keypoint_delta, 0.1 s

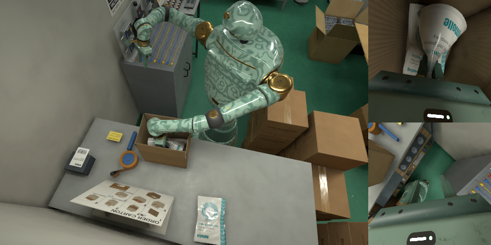R -258 793 844, -21 96 -16, -62 0 79, 50. L -121 1020 426, 17 99 -2, -18 1 -98, 12. Base. Camera 1148, -2 87 49, 100 2 0

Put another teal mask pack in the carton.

R500500500 L500519500499501503497501494 B500500500
